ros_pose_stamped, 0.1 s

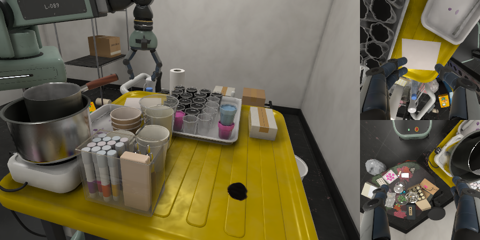R 561 73 241, 0 0 -100, 0 100 0, 126, tips 0 -75 146, 12 74 147, -12 74 147. L 265 532 111, -1 -3 -100, -38 -93 3, 56, tips 0 40 146, 12 -34 147, -12 -34 147. Camera 998 258 338, -77 45 -45, 49 87 4
right_pose: {position: {x: 0.5608, y: 0.0732, z: 0.2408}, orientation: {x: 0.000, y: 1.000, z: -0.001, w: 0.000}}
right_gripper: {position: 0.1261}
right_thumb: {thumb_x: 0.0000, thumb_y: -0.0749, thumb_z: 0.1456}
right_index: {index_x: 0.0115, index_y: 0.0736, index_z: 0.1468}
right_middle: {middle_x: -0.0115, middle_y: 0.0736, middle_z: 0.1468}
left_pose: {position: {x: 0.2646, y: 0.5323, z: 0.1112}, orientation: {x: 0.981, y: -0.192, z: -0.002, w: 0.017}}
left_gripper: {position: 0.0564}
left_thumb: {thumb_x: 0.0000, thumb_y: 0.0397, thumb_z: 0.1461}
left_index: {index_x: 0.0115, index_y: -0.0338, index_z: 0.1470}
left_middle: {middle_x: -0.0115, middle_y: -0.0338, middle_z: 0.1470}

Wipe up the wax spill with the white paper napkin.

right_pose: {position: {x: 0.5611, y: 0.0731, z: 0.2407}, orientation: {x: 0.000, y: 1.000, z: -0.001, w: 0.000}}
left_pose: {position: {x: 0.2538, y: 0.5329, z: 0.0851}, orientation: {x: 0.977, y: -0.213, z: -0.003, w: 0.017}}
left_gripper: {position: 0.0421}
left_thumb: {thumb_x: 0.0000, thumb_y: 0.0287, thumb_z: 0.1441}
left_index: {index_x: 0.0115, index_y: -0.0238, index_z: 0.1450}
left_middle: {middle_x: -0.0115, middle_y: -0.0238, middle_z: 0.1450}
